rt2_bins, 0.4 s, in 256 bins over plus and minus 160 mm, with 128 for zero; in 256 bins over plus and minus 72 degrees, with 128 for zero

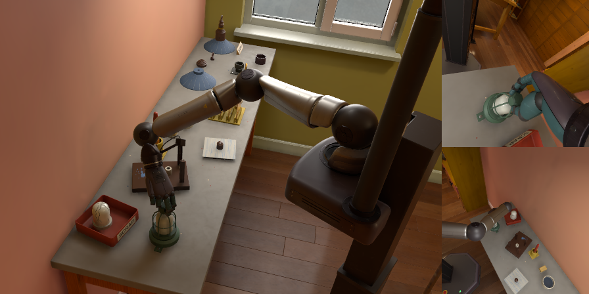R 473 274 134, -2 -2 -100, -91 41 1, 20, tips 4 28 123, 25 60 124, 9 67 125, -10 43 56, -22 42 51. Base. Camera -237 965 1134, 48 -64 -61, -76 -64 7

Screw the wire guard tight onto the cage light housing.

0 128 128 128 128 128 101 241 129 128 128 127 128 128 128 127 127 128 128 128 128 128 128 128 128 128
